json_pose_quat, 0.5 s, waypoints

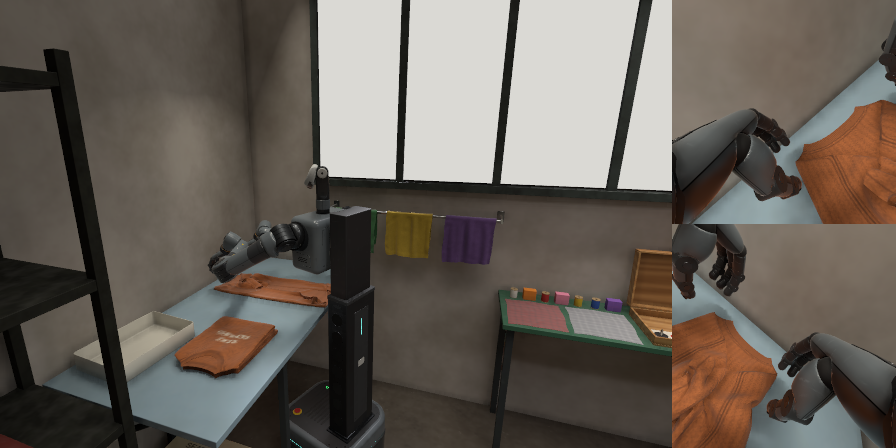R 670 -36 922, -1 -1 -100, 91 41 -2, 46, tips 17 15 124, 26 78 125, 6 78 125, -15 79 121. L 655 165 919, 0 0 -100, -97 -24 0, 47, tips 17 -15 124, 26 -78 125, 6 -79 124, -15 -79 121. Base. Camera -1047 1224 1680, 62 -74 -26, -77 -64 -1
{"right": {"position": [0.670, -0.036, 0.922], "rotation": [0.005, -0.542, -0.841, 0.006], "gripper": 0.046, "thumb": [0.017, 0.015, 0.124], "index": [0.026, 0.078, 0.125], "middle": [0.006, 0.078, 0.125], "ring": [-0.015, 0.079, 0.121]}, "left": {"position": [0.655, 0.165, 0.919], "rotation": [0.001, -0.787, 0.617, -0.001], "gripper": 0.047, "thumb": [0.017, -0.015, 0.124], "index": [0.026, -0.078, 0.125], "middle": [0.006, -0.079, 0.124], "ring": [-0.015, -0.079, 0.121]}, "base": [0.000, 0.000, 0.000]}

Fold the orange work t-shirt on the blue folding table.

{"right": {"position": [0.697, -0.024, 0.899], "rotation": [0.002, -0.542, -0.840, 0.002], "thumb": [0.017, 0.016, 0.124], "ring": [-0.016, 0.079, 0.121]}, "left": {"position": [0.655, 0.168, 0.906], "rotation": [0.005, -0.776, 0.631, -0.003], "gripper": 0.046, "index": [0.026, -0.077, 0.125], "ring": [-0.016, -0.079, 0.121]}}
